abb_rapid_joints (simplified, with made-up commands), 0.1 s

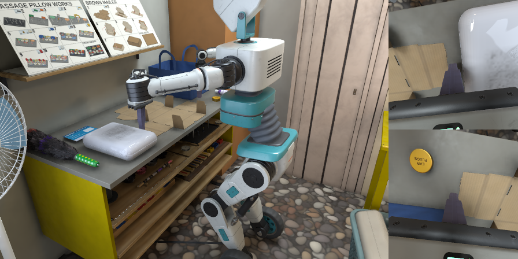R joints 81 55 -86 96 82 -83 38, 499 -305 48, 7 1 -100, -4 100 0, 0. L joints 83 53 -90 104 81 -83 54, 474 258 48, 7 0 -100, -5 100 0, 0. Torso joints 280. Base. Camera -456 1198 624, 50 -76 -42, -84 -55 -2
T_ROB_R: MoveAbsJ [80.9,55.3,-86.4,95.6,82.2,-83.4,37.9], v10, fine, tool0;
T_ROB_R: g_MoveTo 0.0;
T_ROB_L: MoveAbsJ [82.8,53.0,-89.6,103.6,81.3,-83.3,53.7], v10, fine, tool0;
T_ROB_L: g_MoveTo 0.0;
Set_torso [280.4];
Set_base [0.0,0.0,0.0];

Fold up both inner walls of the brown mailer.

T_ROB_R: MoveAbsJ [78.1,54.7,-88.5,94.6,80.2,-79.2,38.2], v300, fine, tool0;
T_ROB_R: g_MoveTo 0.5;
T_ROB_L: MoveAbsJ [79.5,52.2,-91.3,102.0,78.5,-79.7,53.7], v300, fine, tool0;
T_ROB_L: g_MoveTo 0.4;
Set_torso [282.3];
